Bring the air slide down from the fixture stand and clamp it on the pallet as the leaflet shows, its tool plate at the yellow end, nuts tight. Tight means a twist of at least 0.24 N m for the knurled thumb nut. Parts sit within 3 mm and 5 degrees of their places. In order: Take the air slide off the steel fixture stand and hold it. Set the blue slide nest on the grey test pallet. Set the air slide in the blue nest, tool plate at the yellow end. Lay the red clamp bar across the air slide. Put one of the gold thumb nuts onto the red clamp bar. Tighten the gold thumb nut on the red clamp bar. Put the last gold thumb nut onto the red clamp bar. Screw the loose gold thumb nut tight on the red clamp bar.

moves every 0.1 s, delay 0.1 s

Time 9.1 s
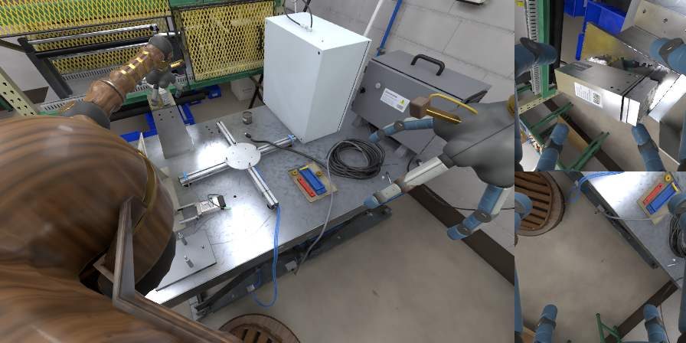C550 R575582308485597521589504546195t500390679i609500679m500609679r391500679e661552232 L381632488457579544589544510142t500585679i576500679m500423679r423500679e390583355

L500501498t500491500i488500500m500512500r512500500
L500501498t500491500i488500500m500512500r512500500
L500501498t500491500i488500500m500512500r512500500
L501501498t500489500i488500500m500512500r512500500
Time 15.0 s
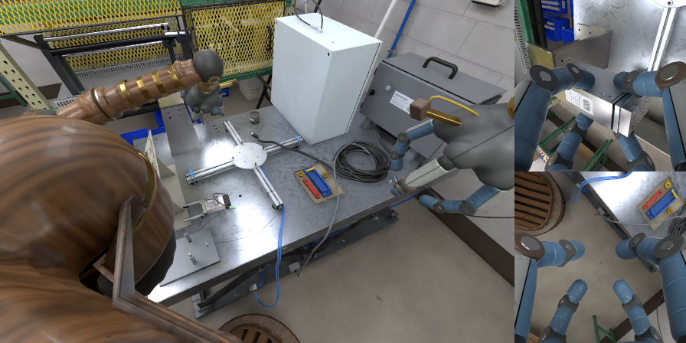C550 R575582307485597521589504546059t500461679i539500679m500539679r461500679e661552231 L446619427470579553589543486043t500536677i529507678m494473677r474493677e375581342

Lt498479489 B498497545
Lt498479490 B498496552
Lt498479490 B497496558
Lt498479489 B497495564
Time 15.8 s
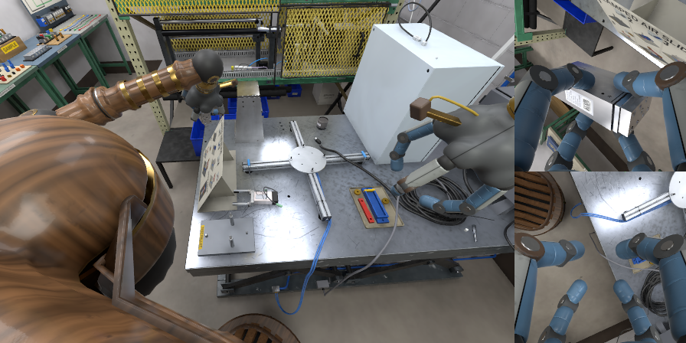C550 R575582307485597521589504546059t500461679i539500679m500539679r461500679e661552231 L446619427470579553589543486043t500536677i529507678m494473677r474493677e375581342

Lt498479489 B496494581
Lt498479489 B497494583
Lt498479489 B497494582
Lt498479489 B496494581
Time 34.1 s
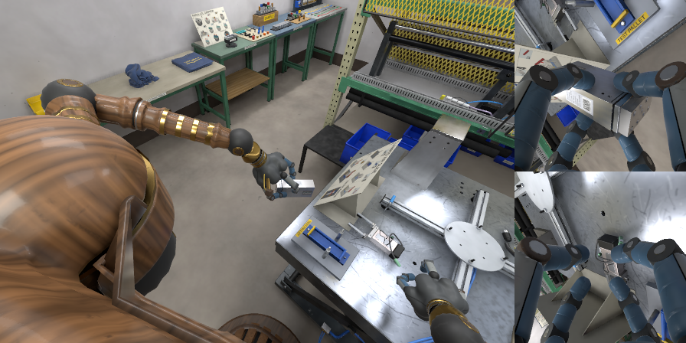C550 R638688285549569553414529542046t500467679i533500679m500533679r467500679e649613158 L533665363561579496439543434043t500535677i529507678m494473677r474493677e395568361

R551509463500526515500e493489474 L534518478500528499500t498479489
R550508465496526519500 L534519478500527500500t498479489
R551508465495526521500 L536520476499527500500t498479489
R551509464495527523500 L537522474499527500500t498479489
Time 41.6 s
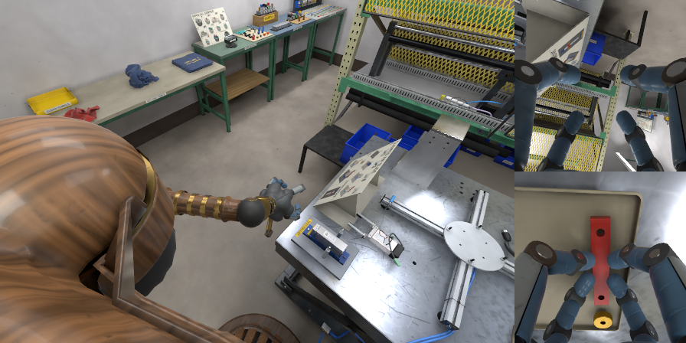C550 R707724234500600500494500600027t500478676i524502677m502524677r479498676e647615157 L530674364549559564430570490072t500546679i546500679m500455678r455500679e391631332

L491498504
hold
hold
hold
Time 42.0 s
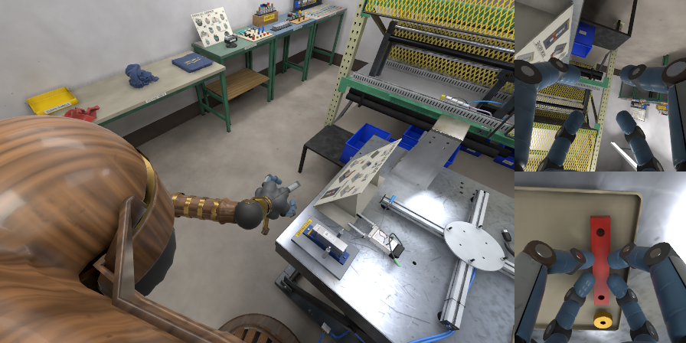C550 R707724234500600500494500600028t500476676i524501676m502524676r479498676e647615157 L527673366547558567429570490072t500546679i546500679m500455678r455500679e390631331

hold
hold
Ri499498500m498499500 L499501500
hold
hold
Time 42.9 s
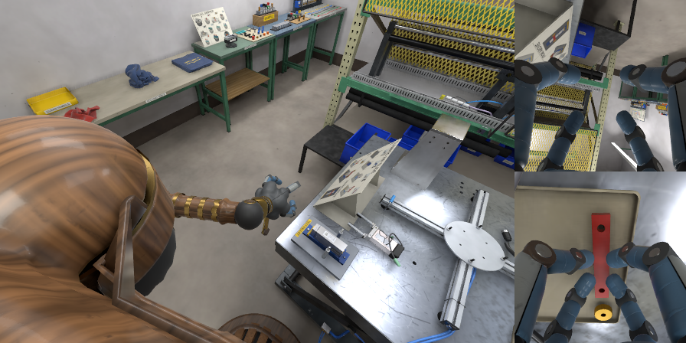C550 R706716234500600500494500600027t500476677i523500676m500523676r479499676e648609153 L527673366547558567429570490072t500546679i546500679m500455678r455500679e390631331

R477460515t500499502i503500503m500503503r497500503
R486482510t500500502i502500503m500501503r498500503
R495497504t500501502i501500503m500501503r499500503
Rt500503501i497500501m500497501r502500501
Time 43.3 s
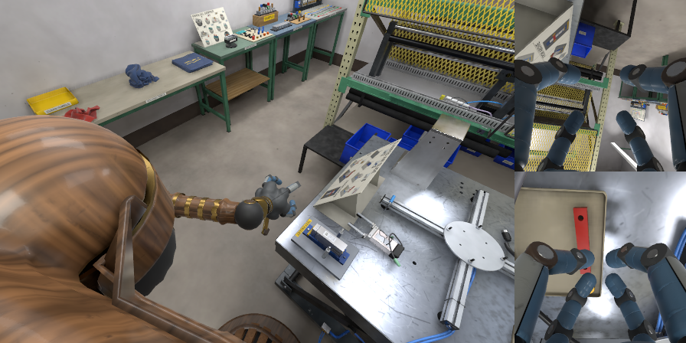C550 R700704238501600500494500600028t500476678i524500678m500524678r478500678e649606151 L527673366547558567429570490072t500546679i546500679m500455678r455500679e391631331

Rt500504500i496500500m500496500
Rt500504499i495500498m500494498r505500498
Rt500501500i499500500m500499500r500500501
R500500499t500495500i504500500m500505500r495500500
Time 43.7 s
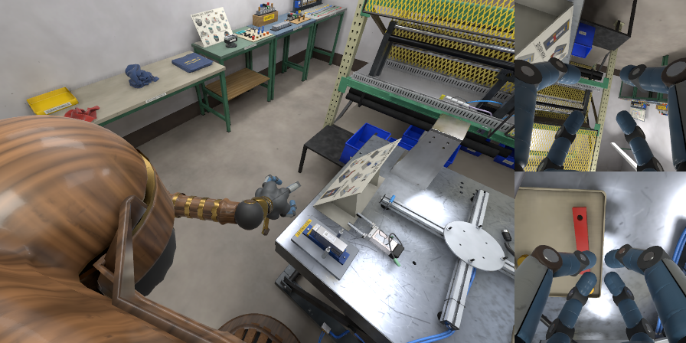C550 R700704239500600500494500600019t500481678i520500678m500519678r481500678e649606152 L527673365547558567429570490072t500546679i546500679m500455678r455500679e390631331

R505506495t500489501i511500501m500512501r488500501
R510512492t500487500i513500500m500513500r487500500
R511516491500499500500t500491500
R510517492
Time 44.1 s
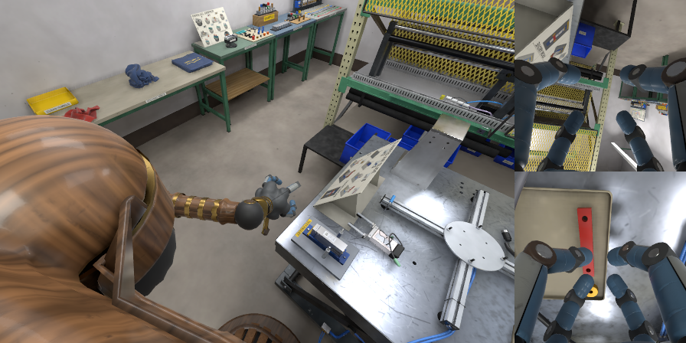C550 R703708236499600500494500600041t500469679i530500678m500530679r470500678e649608153 L527673365547558567429570490072t500546679i546500679m500455678r455500679e390631331

R508518493
R505519494500499499500
R502521497
R500520498e500508508
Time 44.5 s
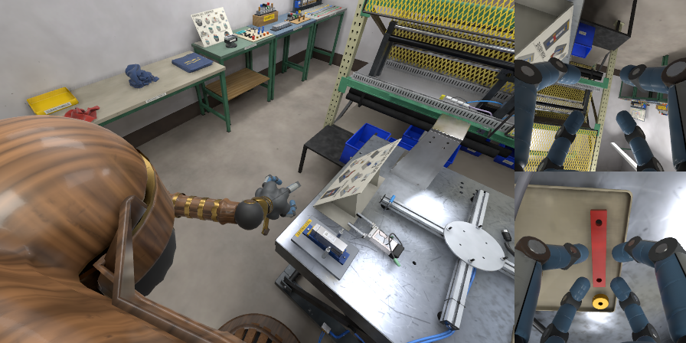C550 R706717234499600500492500600046t500467679i534500678m500533679r467500679e647612155 L527673365547558567429570490072t500546679i546500679m500455678r455500679e390631331

R499518499
R499515500
R499508500
R499502500t500504500i497500500m500497500r504500500
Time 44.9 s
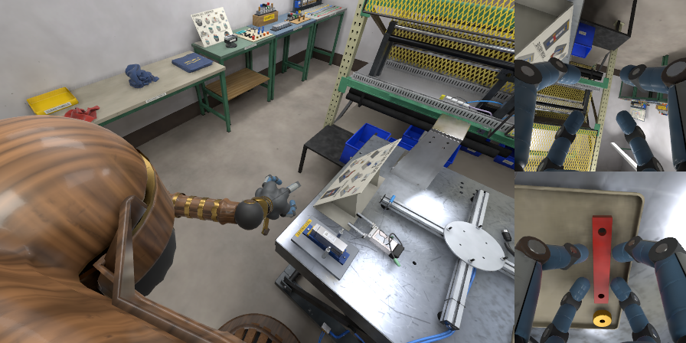C550 R707725233499600500492500600046t500467679i534500678m500533679r467500679e647615157 L527673365547558567429570490072t500546679i546500679m500455678r455500679e390631331

Rt500509500i492500500m500491500r509500500
Rt500512500i489500500m500489500r512500500
Rt500507500i489500500m500489500r510500500
Rt500501499i499500499m499498499r502500499
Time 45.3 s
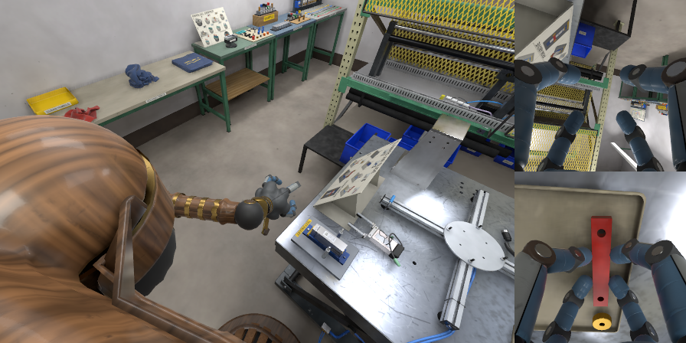C550 R707725234500600500492500600033t500475680i528501680m501527680r474500680e647615157 L527673365547558567429570490072t500546679i546500679m500455678r455500679e390631331

Rt500504497i494498496m499493496r506501496
Rt500509495i489498493m498488493r511502493
Rt500511494i486498492m498485492r514502492
Rt500510495i487497493m498486493
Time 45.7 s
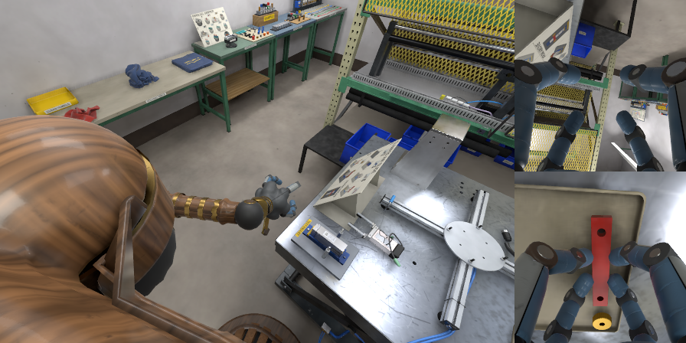C550 R707725233500600500492500600030t500475679i526502678m502525679r476498678e647615157 L527673365547558567429570490072t500546679i546500679m500455678r455500679e390631331

Ri488496494r511504494
Rt500508496i489495495m496488494
Ri489494495r510505495
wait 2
Ri489493495m495488494r510506495
hold
R499488500i489492494m494488494r510507495
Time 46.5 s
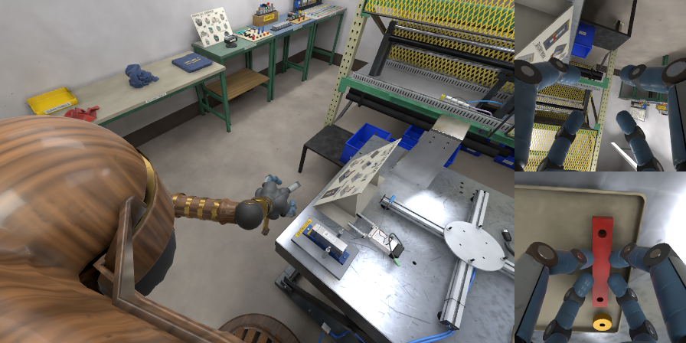C550 R707725233500600500492500600028t500476678i525502678m503524678r477498677e647615157 L527673365547558567429570490072t500546679i546500679m500455678r455500679e390631331

R499474500
R493459503e505480490
R484450510i489491495e506477490
R473451519e506480493
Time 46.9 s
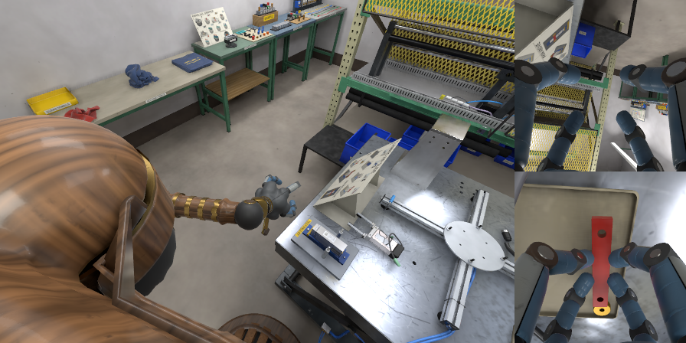C550 R705713235500600500492500600028t500476678i525502677m503524678r477498677e648608153 L527673365547558567429570490072t500546679i546500679m500455678r455500679e390631331

R462458527i489490495m493488494r510508496e506486499
R455467533e506492505
R451474535e507495511
R448480537500501501500
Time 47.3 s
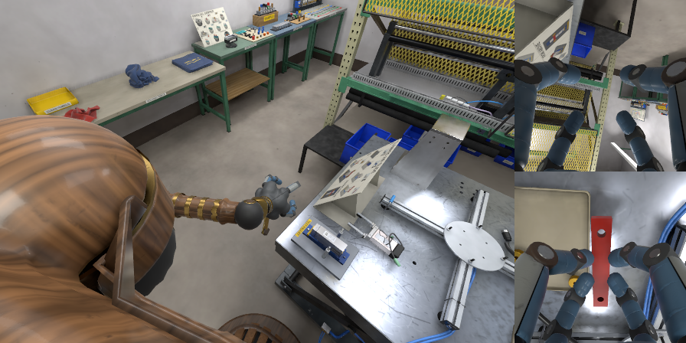C550 R689696247501600500492500600028t500476678i526501678m503524678r477498678e650603153 L527673366547558567429570490072t500546679i546500679m500455678r455500679e390631331

R447483537m492488494r510509494
R447487538
R447489537e509506529
R447490538e509506533
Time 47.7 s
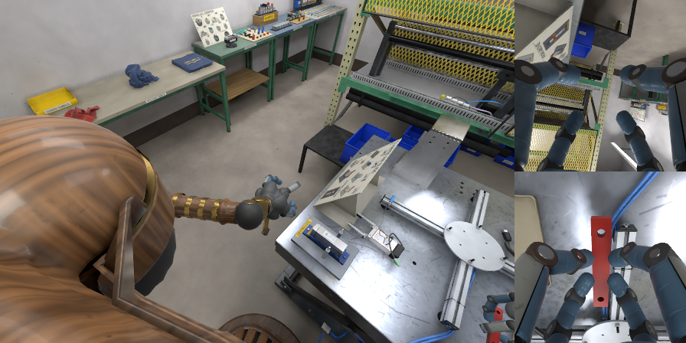C550 R667690263501600500494500600029t500476678i526501678m503524678r477498677e653606162 L527673365547558567429570490072t500546679i546500679m500455678r455500679e390631331

R447492538e508509537
R447494538t501509495i488491494m491488494r510509495e506512541
R447494537e504513544
R447495537e503512547
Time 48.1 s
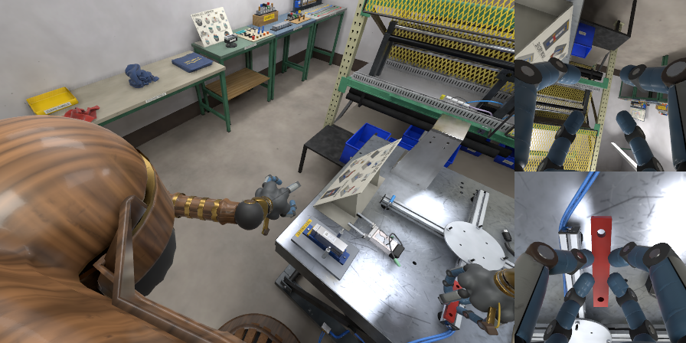C550 R644687280501600500494500600028t500476678i525501678m502524678r477498677e656610179 L527673365547558567429570490072t500546679i546500679m500455678r455500679e390631331

R447496537500501500500e501512550
R447496537t501509496m490488494e498512552
R447496537501500501500e494512553
R447497537e491512555
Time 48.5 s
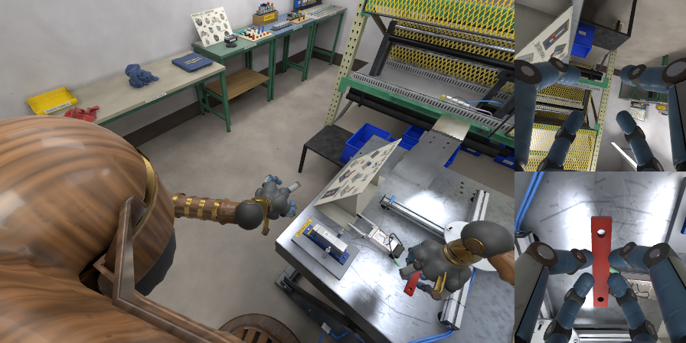C550 R621686296501600500495500600029t500476678i525501678m502524678r477498678e656616201 L527674365547558567429570490072t500546679i546500679m500455678r455500679e390631330

R447498537e488511557
R448499537e485509558
R448499537e481509557
R449501535e478509554
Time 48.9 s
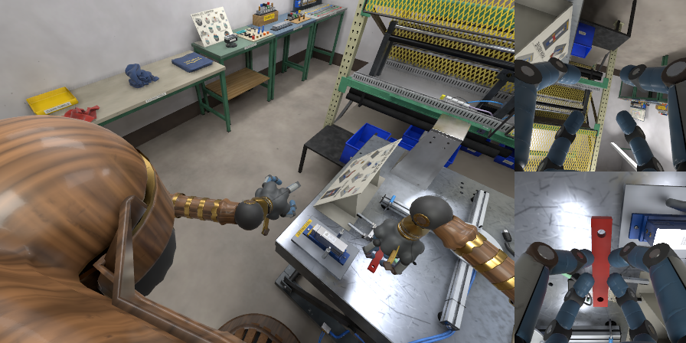C550 R599686313500600500494500600029t500476678i525501678m502524678r477498678e649620226 L527673365547558567429570490072t500546679i546500679m500455678r455500679e390631330

R452503533501501500500e476507550
R460506528e478506541
R469510521e481506530
R482513512
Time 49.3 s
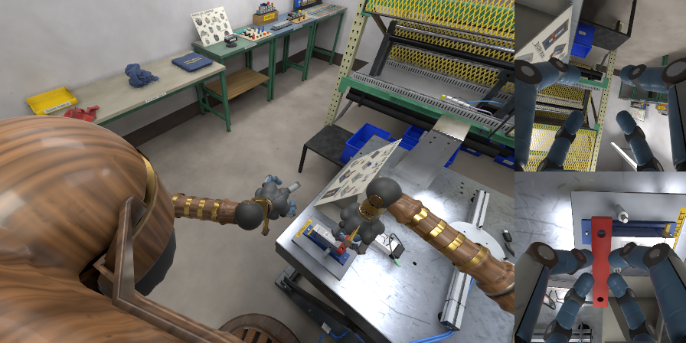C550 R579688327501600499495501600029t500476678i525501678m502524678r477498678e640622245 L527673365547558567429570490072t500546679i546500679m500455678r455500679e391631330

R494515504
R500511499t501509495
R501504498
hold
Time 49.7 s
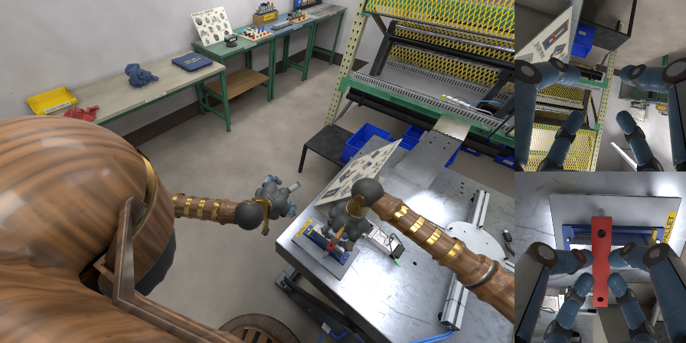C550 R576694329500600500495500600029t500476678i525502678m502524678r477498678e638625245 L527673365547558567429570490072t500546679i546500679m500455678r455500679e391631330

hold
hold
hold
R502499497
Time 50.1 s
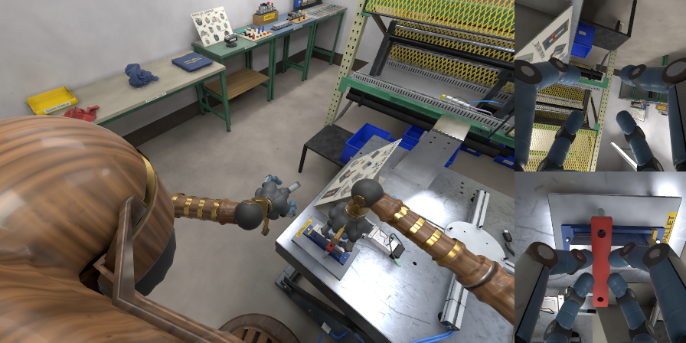C550 R576694329500600500495500600029t500476678i525502678m502524678r477498678e638625245 L527673365547558567429570490072t500546679i546500679m500455678r455500679e391631330

Rt501509495
R501499498t501509495
Rt501509495
Rt501509495
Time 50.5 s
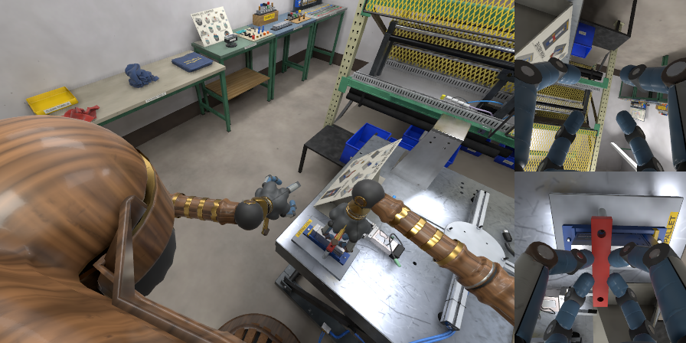C550 R576694329500600500495500600029t500476678i525502678m502524678r477498678e638625245 L527673365547558567429570490072t500546679i546500679m500455678r455500679e391631330

Rt501509495
R500499499t501509495
R500500500500501500500t501509495
R500502499t501509495
R501503499t501509495
R501504499t501509495
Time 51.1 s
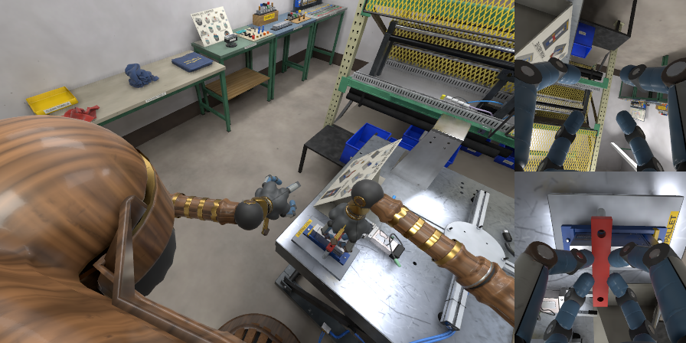C550 R577695329500600500496500600029t500476678i525501678m502524678r477498678e638626245 L527673365547558567429570490072t500546679i546500679m500455678r455500679e391631330

R500504498t501509495
R500504498t501509495
R500504499t501509496
R500504499t502509496
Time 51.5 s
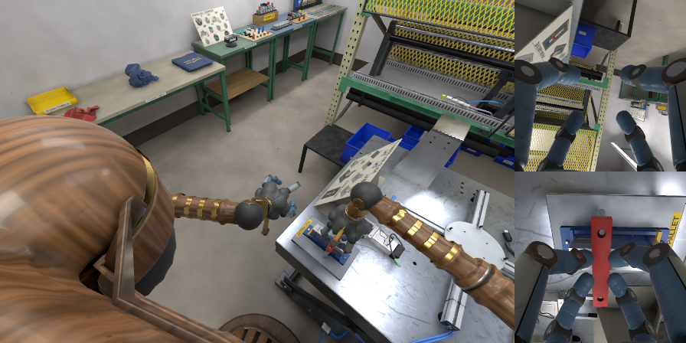C550 R577698330500600500496500600029t500476678i525501678m502524678r477498678e637627245 L527673365547558567429570490072t500546679i546500679m500455678r455500679e391631330

R500504498t502509495
R500504498t502509495
R500504499t502509495
R500504499t502509495
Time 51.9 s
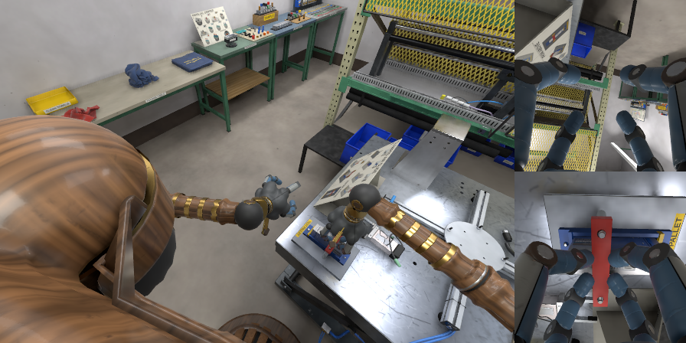C550 R577700329500600500496500600029t500476678i525501678m502524678r477498678e637628244 L527673365547558567429570490072t500546679i546500679m500455678r455500679e391631330

R500504498t502509495
R500504498t502509495
R500504499t502509495
R500505499t502509496e500499502
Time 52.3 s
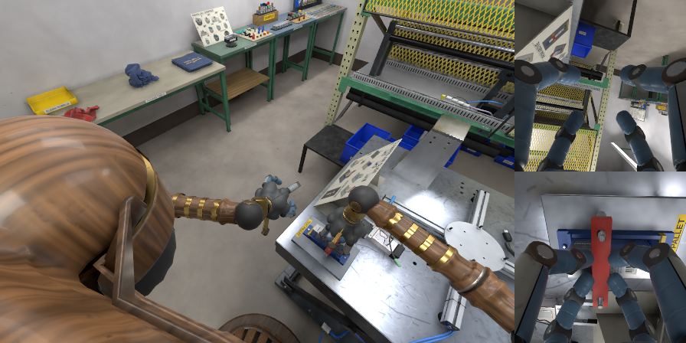C550 R577702330500600500496500600028t500476677i525501677m502524678r477498677e636629244 L527673365547558567429570490072t500546679i546500679m500455678r455500679e391631330

R500499499t502509496e500500501
Rt502509496
Rt502509496
Rt502509496
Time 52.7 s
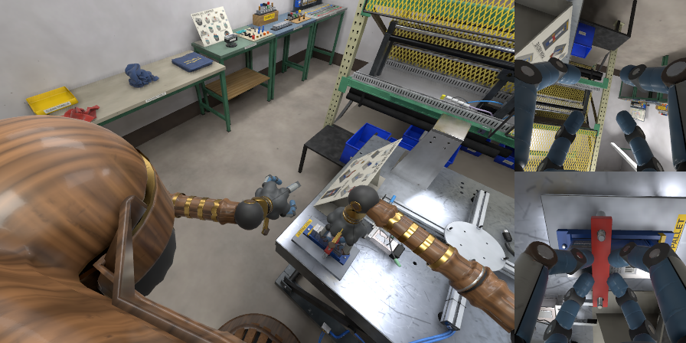C550 R576702330500600500496500600029t500476678i525501677m502524678r477498678e636628244 L527673365547558567429570490072t500546679i546500679m500455678r455500679e391631330

Rt502509496
Rt502509496
Rt501508496i490496496m496489495r509504496
R501500498t501504498i495496498m496495498r504504498
Rt500499500i500499500m499500500r499500500
Ri501499500m499501500
Rt500498500i502499500m499502500r498501500
R500491499t500498500i502499500m499503500r498501500
R501478498t500495500i504499500m499504500r496501500
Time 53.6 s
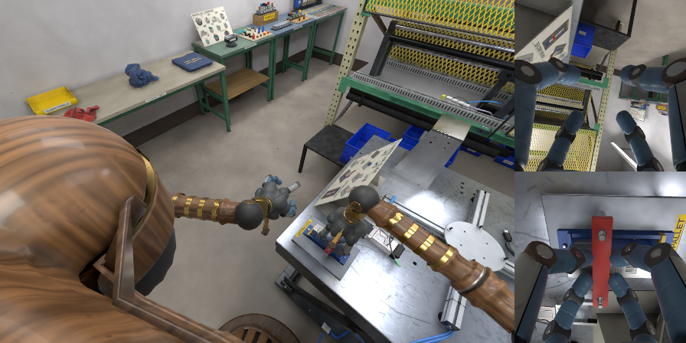C550 R577701329500600500496500600032t500474678i528502678m503526678r475498678e637628244 L527673365547558567429570490072t500546679i546500679m500455678r455500679e391631330

R509472494t500493500i506499500m498507500r492501500
R521475488i505499501r493501501
R536481481500496500500t500496501e522486475
R549486474500492500500t500500501i500499501m499500501r499501501e527482464
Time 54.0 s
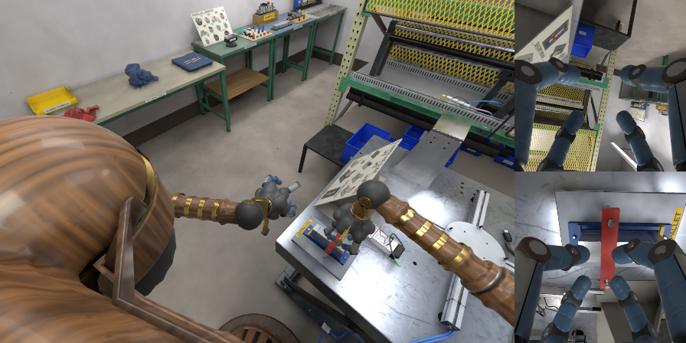C550 R583691326500600501495499600046t500467678i533501678m501532678r468499678e643623238 L527673365547558567429570490072t500546679i546500679m500455678r455500679e391631330

R557490469499488500500i499499500m499499500r500501500e528481456
R559494468499483500500t500504498i493499497m499494498r506501498e526480454
R558497469499480500500t500503500i497500500m500497500r503500500e523479455
R558498469499480500500t500503499i496500499m500497499r503500499e519479456
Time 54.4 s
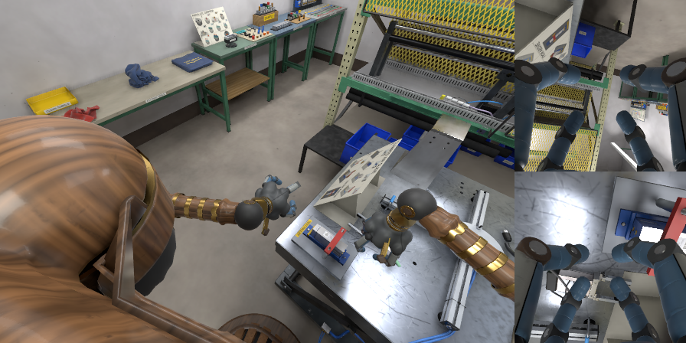C550 R607688314500600501474499597042t500469678i530500678m500530678r470500678e654615217 L527673365547558567429570490072t500546679i546500679m500455678r455500679e390631330

R558498469499480500500t500498501i502500501m500502501r498500501e516478457
R558499470500479500500t500501500i499500500m500499500r501500500e513478459
R558501469500479500500t500504499i494500498m500494498r506500498e511477461
R559501469500480500500t500499500i501500500m500501500r499500500
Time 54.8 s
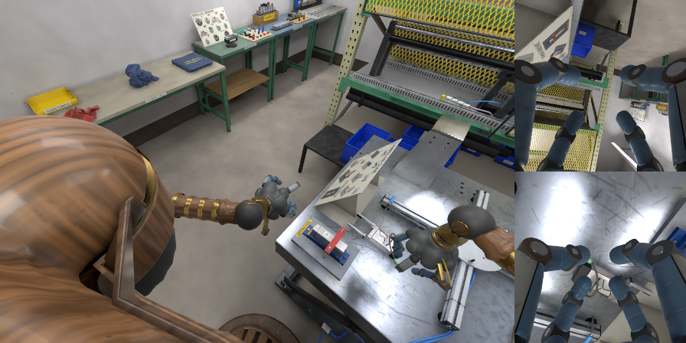C550 R632688301500600500445499584040t500470679i529500678m500530678r471500678e660605198 L527673365547558567429570490072t500546679i546500679m500455678r455500679e390631330

R558501469500479500500t500499501i502500501m500501501r498500501
R558502469500479499500t500498501
R558502469500480499500e502484474
R557503469499480499500e502483478
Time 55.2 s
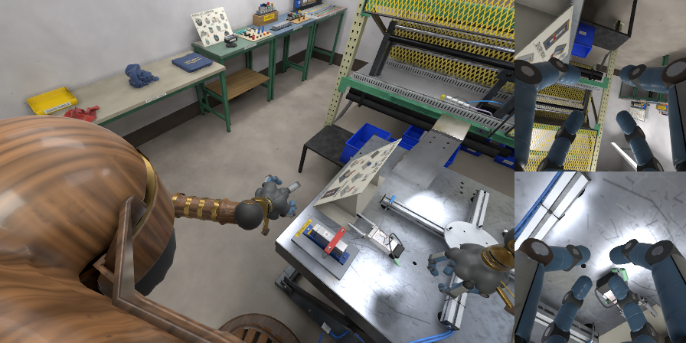C550 R658689287500600501422499562040t500470679i530500679m500530679r470500679e661598183 L527673365547558567429570490072t500546679i546500679m500455678r455500679e390631331

R557504469500479499500e501486481
R557505470500479500500e500489484
R557505470500479499500e500492489
R557506470500479499500e500495493
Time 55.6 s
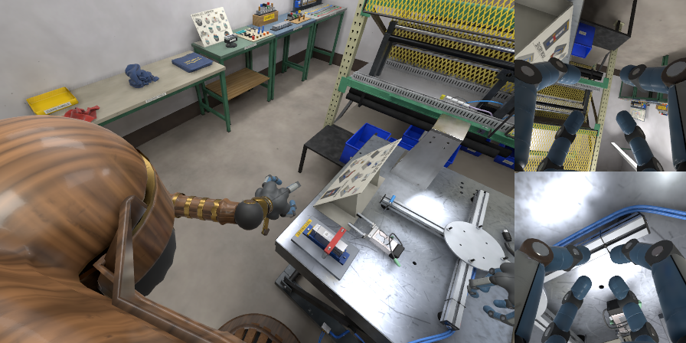C550 R684691274499600500406499535040t500470679i530500679m500530679r470500679e661593175 L527673365547558567429570490072t500546679i546500679m500455678r455500679e390631331

R556509470500480499500e500498497
R556511470500480499500e500501501
R553516471500483499500e500505506
R549521474500488499500e499511511
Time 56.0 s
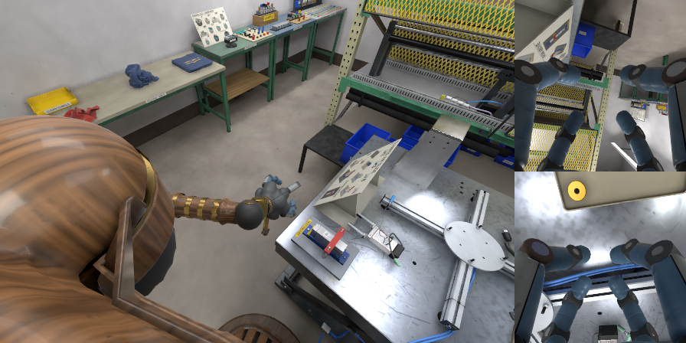C550 R709696261499600500400499505040t500470679i530500679m500530679r470500679e661593175 L527673365547558567429570490072t500546679i546500679m500455678r455500679e390631331

R536527481500493498500e498515513
R521531489500496498500
R509529495
R501525499
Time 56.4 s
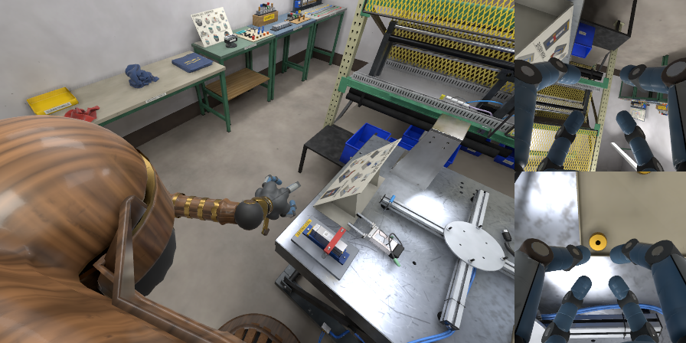C550 R723709253498600500400498495040t500470679i530500679m500530679r470500679e660600180 L527673365547558567429570490072t500546679i546500679m500455678r455500679e390631331

R498515500
hold
R498499500
hold
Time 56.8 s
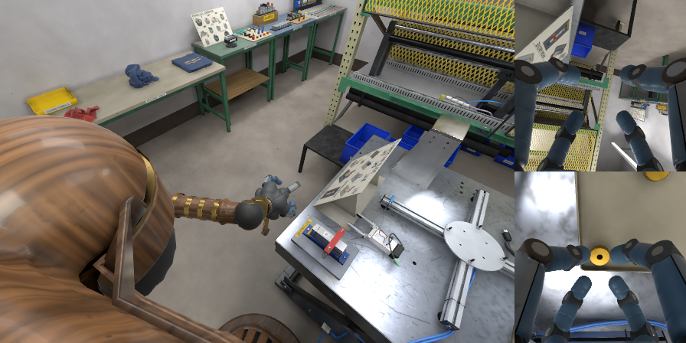C550 R723714253500600500400500495040t500470679i530500679m500530679r470500679e659603181 L527673365547558567429570490072t500546679i546500679m500455678r455500679e390631331

hold
hold
R498499500
R497498501
R497498501
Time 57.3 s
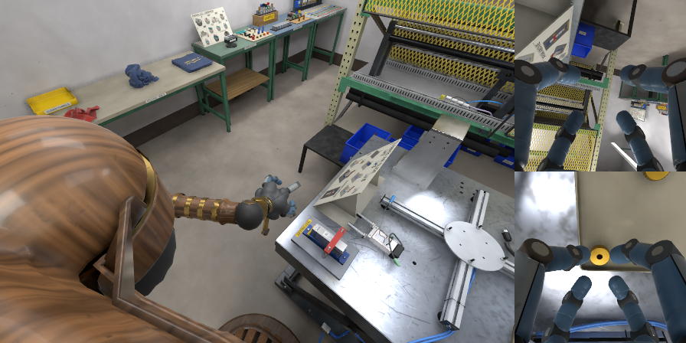C550 R723714253500600500400500495040t500470679i530500679m500530679r470500679e659603181 L527673365547558567429570490072t500546679i546500679m500455678r455500679e390631331

hold
hold
R499507500
R499515500
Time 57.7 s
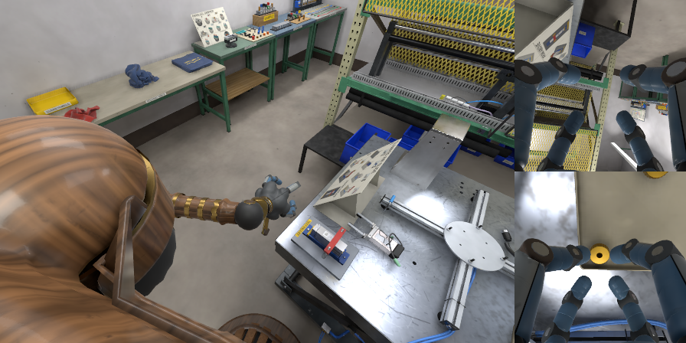C550 R723714254500600500400500495040t500470679i530500679m500530679r470500679e659604182 L527673365547558567429570490072t500546679i546500679m500455678r455500679e390631331

R498516501
R499512500e499505509
R499509498
R499507497
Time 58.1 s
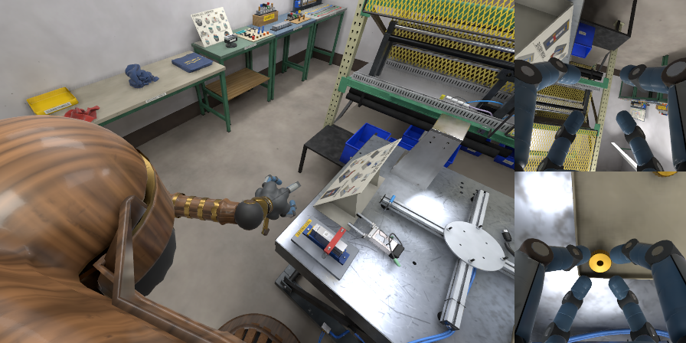C550 R723721254500600500400500495040t500470679i530500679m500530679r470500679e658607184 L527673365547558567429570490072t500546679i546500679m500455678r455500679e390631331

R499504496
R499502496
R499502497
R499503498
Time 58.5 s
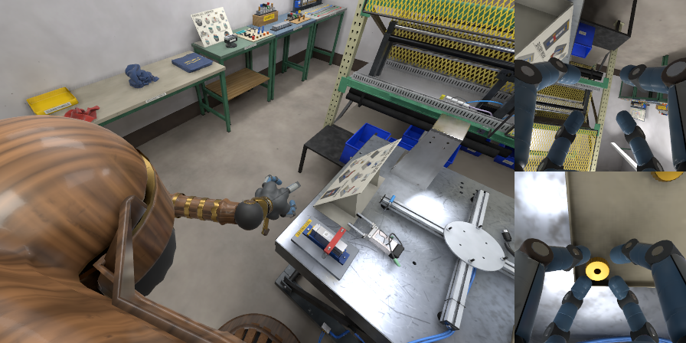C550 R723724252500600500400500495040t500470679i530500679m500530679r470500679e658608184 L527673365547558567429570490072t500546679i546500679m500455678r455500679e390631331

R499502499
Rt500503500i497500500m500497500r503500500
Rt500509500i492500500m500492500r508500500
Rt500504500i497500500m500497500r503500500
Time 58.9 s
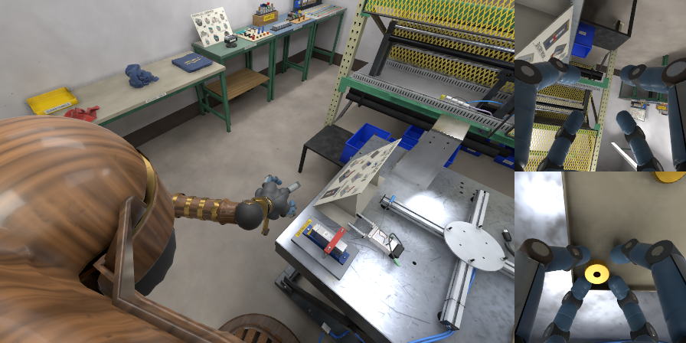C550 R723725252500600500400500495037t500471679i529500679m500529679r471500679e658609184 L527673365547558567429570490072t500546679i546500679m500455678r455500679e390631331

Rt500502498i496500497m500496497r505500497
Rt500507496i489500494m500489494r512500494
Rt500506497i490500496m500490496r510500496
Ri493500498m500493498r507500498
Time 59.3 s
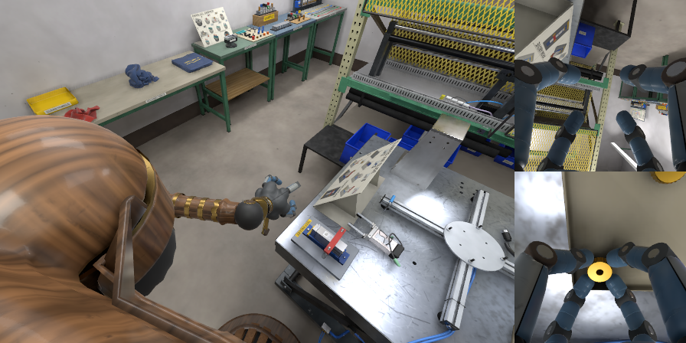C550 R723725252500600500400500495026t500477677i523500677m500523677r477500677e658609184 L527673365547558567429570490072t500546679i546500679m500455678r455500679e390631331

Rt500505498i492500497m500492497r508500497
Rt500507497i490500495m500490495r510500495
hold
Rr511500495
